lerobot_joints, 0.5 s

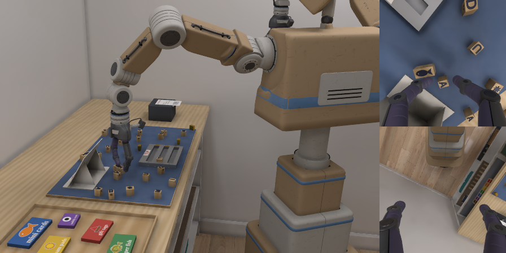R joints 149 -13 -119 76 -60 65 92, 346 -12 351, 0 0 -100, 0 100 0, 126, tips 0 -74 146, 0 74 147. L joints 35 118 -89 95 -36 19 97, 58 680 56, 1 0 -100, -94 -34 -1, 34, tips 0 25 146, 0 -25 147. Torso joints 492. Base. Camera -1132 835 629, 89 -29 -35, -30 -95 2
{"right_j1.pos": 149.3, "right_j2.pos": -12.7, "right_j3.pos": -119.2, "right_j4.pos": 76.4, "right_j5.pos": -60.0, "right_j6.pos": 64.5, "right_j7.pos": 91.7, "right_grip.pos": 100, "right_thumb_x.pos": 0.0, "right_thumb_y.pos": -74.4, "right_thumb_z.pos": 146.1, "right_index_x.pos": 0.0, "right_index_y.pos": 73.7, "right_index_z.pos": 146.7, "left_j1.pos": 35.0, "left_j2.pos": 118.5, "left_j3.pos": -89.1, "left_j4.pos": 95.2, "left_j5.pos": -36.4, "left_j6.pos": 19.3, "left_j7.pos": 97.0, "left_grip.pos": 27, "left_thumb_x.pos": 0.0, "left_thumb_y.pos": 25.4, "left_thumb_z.pos": 146.2, "left_index_x.pos": 0.0, "left_index_y.pos": -25.1, "left_index_z.pos": 146.5, "t1.pos": 492.2, "forward.pos": 0.0, "left.pos": 0.0, "turn_left.pos": 0.0}

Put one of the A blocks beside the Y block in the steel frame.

{"right_j1.pos": 149.3, "right_j2.pos": -12.6, "right_j3.pos": -119.2, "right_j4.pos": 76.5, "right_j5.pos": -60.0, "right_j6.pos": 64.5, "right_j7.pos": 91.7, "right_grip.pos": 100, "right_thumb_x.pos": 0.0, "right_thumb_y.pos": -74.4, "right_thumb_z.pos": 146.1, "right_index_x.pos": 0.0, "right_index_y.pos": 73.6, "right_index_z.pos": 146.8, "left_j1.pos": 37.9, "left_j2.pos": 117.2, "left_j3.pos": -91.1, "left_j4.pos": 90.4, "left_j5.pos": -38.1, "left_j6.pos": 20.9, "left_j7.pos": 109.4, "left_grip.pos": 27, "left_thumb_x.pos": 0.0, "left_thumb_y.pos": 25.3, "left_thumb_z.pos": 146.1, "left_index_x.pos": 0.0, "left_index_y.pos": -24.8, "left_index_z.pos": 146.5, "t1.pos": 492.2, "forward.pos": 0.0, "left.pos": 0.0, "turn_left.pos": 0.0}
